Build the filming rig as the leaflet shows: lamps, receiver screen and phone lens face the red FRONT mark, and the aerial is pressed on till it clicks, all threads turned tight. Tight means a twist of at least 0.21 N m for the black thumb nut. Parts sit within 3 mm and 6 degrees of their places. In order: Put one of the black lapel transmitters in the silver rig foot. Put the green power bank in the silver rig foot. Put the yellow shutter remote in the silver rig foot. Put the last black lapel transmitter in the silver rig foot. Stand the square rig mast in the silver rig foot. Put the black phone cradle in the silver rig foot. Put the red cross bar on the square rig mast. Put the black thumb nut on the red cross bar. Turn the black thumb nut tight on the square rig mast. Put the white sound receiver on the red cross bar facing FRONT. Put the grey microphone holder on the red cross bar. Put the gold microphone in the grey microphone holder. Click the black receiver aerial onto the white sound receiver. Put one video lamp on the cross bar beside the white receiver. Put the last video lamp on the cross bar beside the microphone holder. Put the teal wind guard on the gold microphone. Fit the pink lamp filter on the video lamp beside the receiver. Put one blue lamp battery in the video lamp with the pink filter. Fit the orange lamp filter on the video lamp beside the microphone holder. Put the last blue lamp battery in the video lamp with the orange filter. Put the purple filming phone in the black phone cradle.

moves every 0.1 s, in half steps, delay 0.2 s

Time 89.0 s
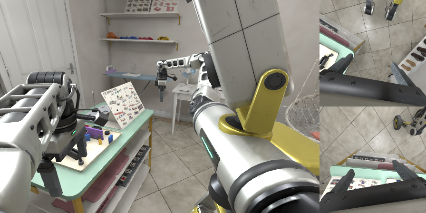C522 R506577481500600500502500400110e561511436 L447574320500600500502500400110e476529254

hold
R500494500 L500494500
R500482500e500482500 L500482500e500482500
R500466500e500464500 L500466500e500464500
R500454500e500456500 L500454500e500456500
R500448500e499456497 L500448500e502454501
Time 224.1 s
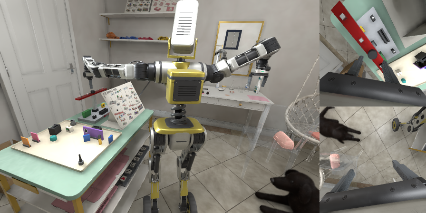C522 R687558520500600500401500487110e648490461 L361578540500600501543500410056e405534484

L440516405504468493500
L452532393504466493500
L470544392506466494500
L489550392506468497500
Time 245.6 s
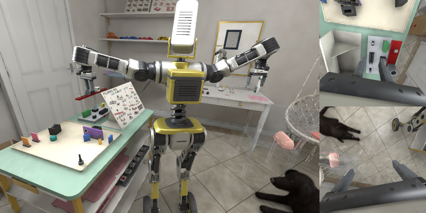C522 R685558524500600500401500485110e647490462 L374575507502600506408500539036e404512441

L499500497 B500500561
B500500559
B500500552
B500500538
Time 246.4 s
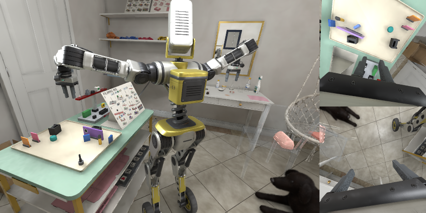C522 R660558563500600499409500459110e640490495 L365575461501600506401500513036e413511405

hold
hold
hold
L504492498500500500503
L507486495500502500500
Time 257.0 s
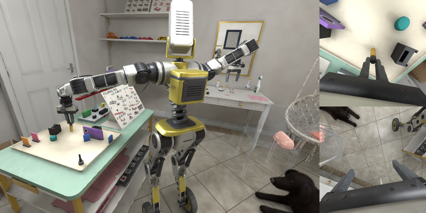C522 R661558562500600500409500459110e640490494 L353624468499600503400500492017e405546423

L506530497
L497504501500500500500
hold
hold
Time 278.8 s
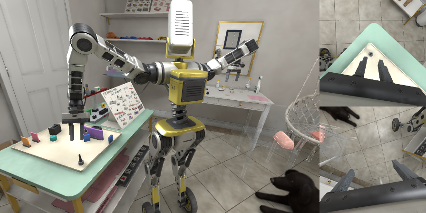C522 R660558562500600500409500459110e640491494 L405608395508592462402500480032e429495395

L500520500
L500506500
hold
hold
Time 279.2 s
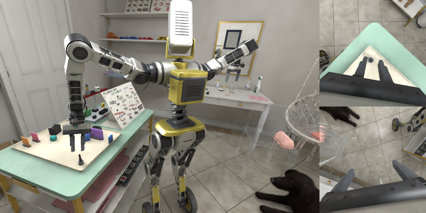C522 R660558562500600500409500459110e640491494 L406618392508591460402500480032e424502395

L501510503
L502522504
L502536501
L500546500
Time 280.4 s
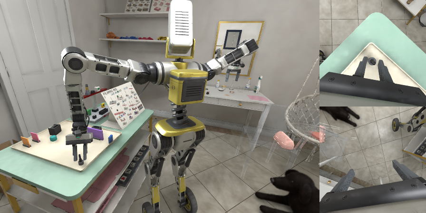C522 R660558562500600500409500459110e640491494 L406632392508591460402500480032e416513399

hold
hold
hold
hold
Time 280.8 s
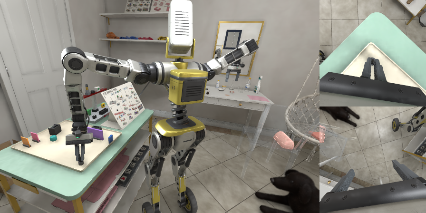C522 R660558562500600500409500459110e640491494 L406632392508591460402500480010e416513399

hold
L499486502
L499470502
L498446508500504500500
L495426520500508500500
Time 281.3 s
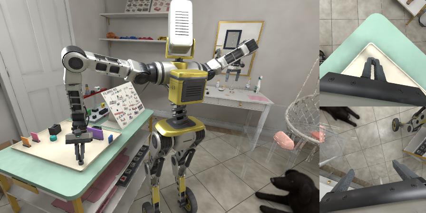C522 R660558562500600500409500459110e640491494 L406630392508591460402500480010e417512399

L489424547500518500500
L480430574500530500500e524470491
L474438592501538498500e511486497
L474444600501540498500e498498503
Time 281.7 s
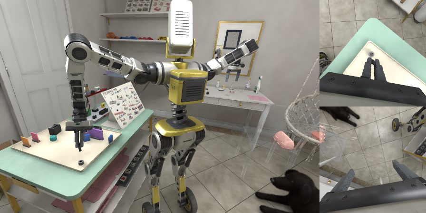C522 R660558562500600500409500459110e640491494 L404615400504591459400500490010e423502396

L472446604498540499500e487510506
L471446606500542500500
L472446607500542500500
L473446605500542500500
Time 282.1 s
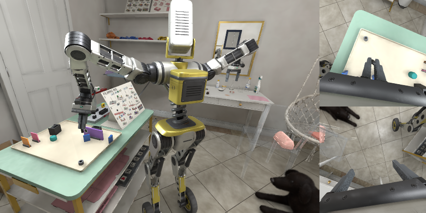C522 R660558562500600500409500459110e640490494 L398602422492591460402500521010e424501396

L472446607500542500500
L472446607500542500500
L472446607500540500500
L471446608502540501500
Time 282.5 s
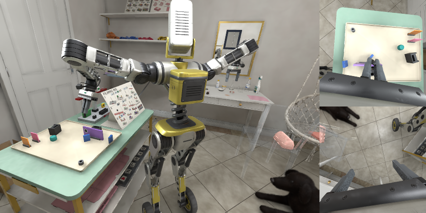C522 R660558562500600500409500459110e640490494 L392589445479591464414500551010e418506400

L471446608502542501500
L474448603500540500500
L481460579500530500500
L486474555500520500500
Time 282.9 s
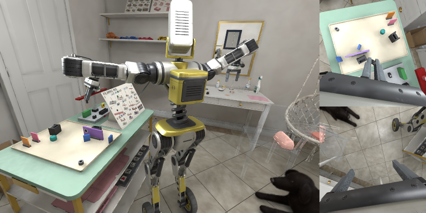C522 R660558562500600500409500459110e640490494 L387577468470591473434500575010e409521409

L488480544500518500500e487536541
L489482542500516500500e489514538
L490480545500516500500e490500533
L486474559500524500500e489494547
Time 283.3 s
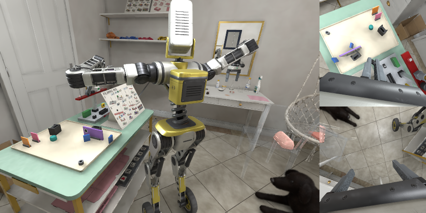C522 R660558562500600500409500459110e640491494 L383571480466591478447500585010e404535421

L481464579502532501500e489494563
L478462596502536501500e491498578
L475466606500540500500e495498583
L474472612500544500500e500486583
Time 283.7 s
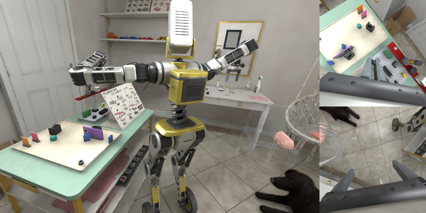C522 R660558562500600500409500459110e640491494 L380564495462591485465500594010e402535432

L473476617502544501500
L474482619503544502500
L474492619502546501500
L475498618502546501500
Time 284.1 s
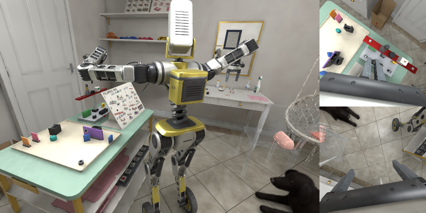C522 R660558562500600500409500459110e640491494 L374558520460592498497501600010e402533452

L476502616502546501500
L478512605502542501500
L484534583503532502500
L488552556503520502500
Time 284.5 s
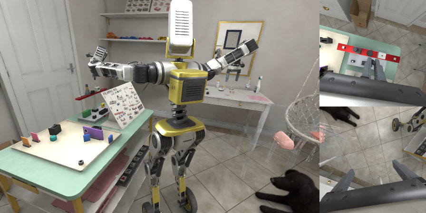C522 R660558562500600500409500459110e640491494 L369557546462592511531501595010e408530471

L493554528503510499500
L497544510501504498500
L499528502
L500516500
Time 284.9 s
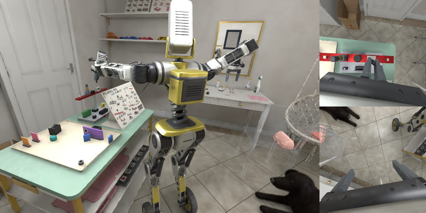C522 R660558562500600500409500459110e640491494 L367567556463591517543500590010e413531481

L500510500
hold
L501504498
hold
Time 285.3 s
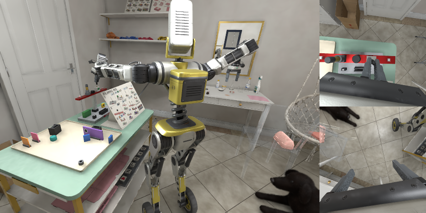C522 R660558562500600500409500459110e640491494 L367570556464591517543500590010e413533481

L500502500
hold
hold
hold
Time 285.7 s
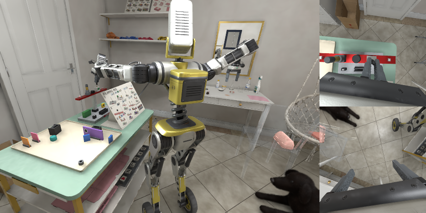C522 R660558562500600500409500459110e640491494 L367571556464591518543500590010e413533481

L500502500
L497504501
L497508501
L497508501
L497508501
L500508500
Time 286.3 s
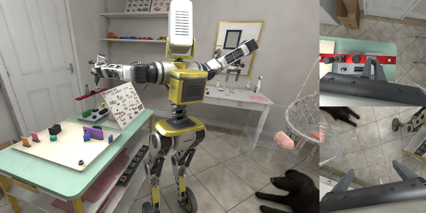C522 R660558562500600500409500459110e640491494 L366572557464592517543500590010e413534481

L500510500
L500510500
L500510500
L500510500
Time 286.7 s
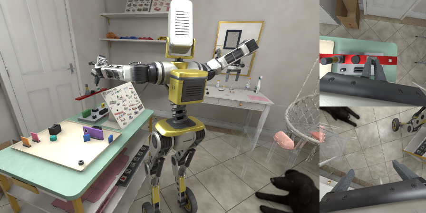C522 R660558562500600500409500459110e640491494 L366574557464592517543500590010e413535481

L500508500
hold
hold
L500504500500500500500
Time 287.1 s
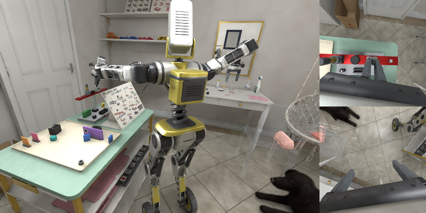C522 R660558562500600500409500459110e640491494 L366575557463591518543500590010e413535481

L500506500
L500508500
hold
L500510500
L500512500
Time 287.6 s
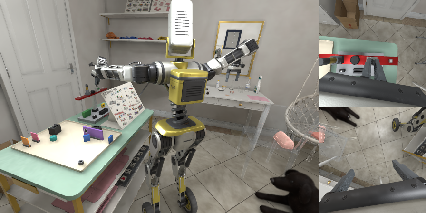C522 R660558562500600500409500459110e640491494 L366576557463591518543500590010e413536480

L500514500
L498516499
hold
L500518500
L500520500
L500522500
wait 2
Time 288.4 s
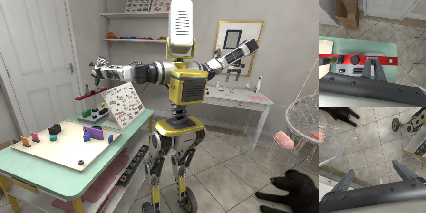C522 R660558562500600500409500459110e640491494 L366576557462591518543500590010e413536480

L499512502
L499506502499500497510
L499504502499500497509
L500498500500500500500
hold
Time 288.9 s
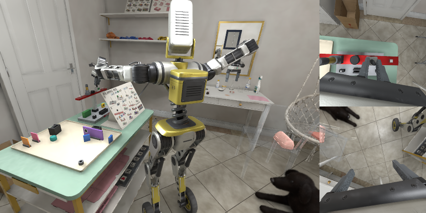C522 R660558562500600500409500459110e640491494 L366577557463591518543500590019e413536480

hold
hold
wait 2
L500486500
L498468499
